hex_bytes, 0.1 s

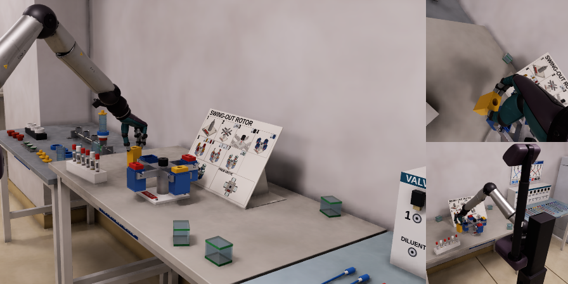R -280 446 1774, 8 100 -5, 58 0 82, 41, tips 15 19 124, 24 75 125, 6 75 125, -10 40 59, -21 39 54. Base. Camera 589, 1 23 97, 100 -3 0

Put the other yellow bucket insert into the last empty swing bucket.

7C17FC7018037FF82BBAC8007E080D8048138017FE80E8018008008007FC80C7F4800800800
